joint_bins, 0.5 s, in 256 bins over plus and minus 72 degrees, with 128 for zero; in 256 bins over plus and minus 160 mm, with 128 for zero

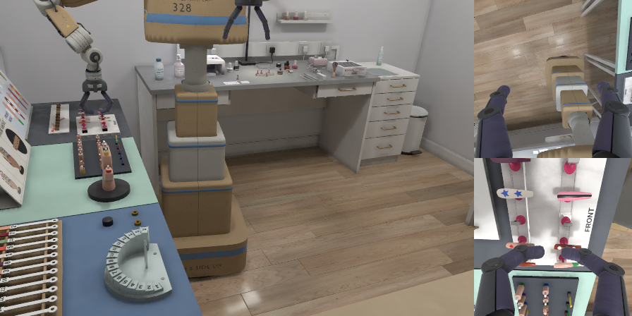R joints 16 77 -65 121 -51 -35 18, 155 -412 828, 0 0 -100, -17 98 0, 22, tips 0 -19 130, 0 19 131. L joints 125 11 -104 91 -84 33 -103, 386 135 1186, 0 0 -100, 0 -100 0, 126, tips 0 75 146, 0 -74 147. Torso joints 612. Base. Camera 1801 -176 1412, -88 19 -43, 18 98 5

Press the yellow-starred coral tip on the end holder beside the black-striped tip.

121 138 127 87 150 166 95 34 128 130 129 128 125 128 128 128 128 128 128 128 128 255 128 128 128 128 128 128 128 128 128 128
